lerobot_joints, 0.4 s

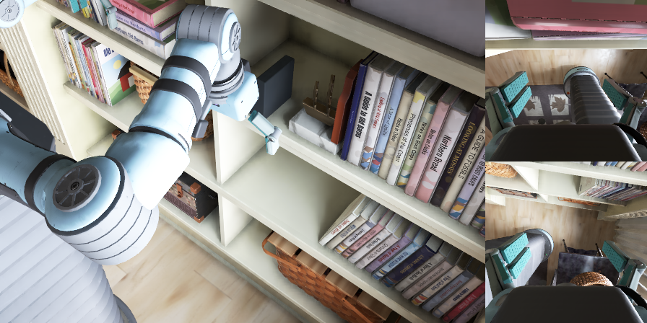R joints 18 104 112 106 -85 14, 355 -422 1192, 27 5 -96, 14 -99 -2, 120. L joints 65 0 52 0 -117 0, 561 212 1036, -1 0 -100, 0 -100 0, 120. Torso joints 418. Camera -68 -784 1761, 51 42 -75, 63 -77 0
{"right_j1.pos": 17.7, "right_j2.pos": 103.5, "right_j3.pos": 112.4, "right_j4.pos": 105.8, "right_j5.pos": -85.1, "right_j6.pos": 14.3, "right_grip.pos": 100, "left_j1.pos": 65.0, "left_j2.pos": 0.1, "left_j3.pos": 52.5, "left_j4.pos": 0.2, "left_j5.pos": -117.1, "left_j6.pos": 0.0, "left_grip.pos": 100, "t1.pos": 417.7}

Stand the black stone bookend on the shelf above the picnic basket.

{"right_j1.pos": 3.8, "right_j2.pos": 89.5, "right_j3.pos": 112.0, "right_j4.pos": 87.0, "right_j5.pos": -63.4, "right_j6.pos": 14.3, "right_grip.pos": 100, "left_j1.pos": 64.7, "left_j2.pos": 0.1, "left_j3.pos": 53.1, "left_j4.pos": 0.2, "left_j5.pos": -117.3, "left_j6.pos": 0.0, "left_grip.pos": 100, "t1.pos": 417.8}
